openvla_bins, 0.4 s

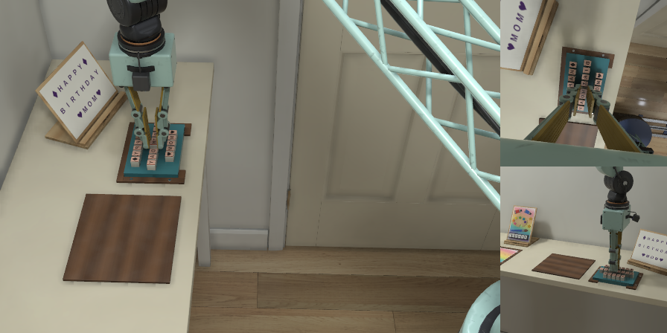R -210 -66 1460, -1 72 70, 100 2 0, 17. Base. Camera 1035, 1 -71 -70

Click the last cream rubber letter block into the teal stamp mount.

128 130 130 128 129 129 13 128 128 128
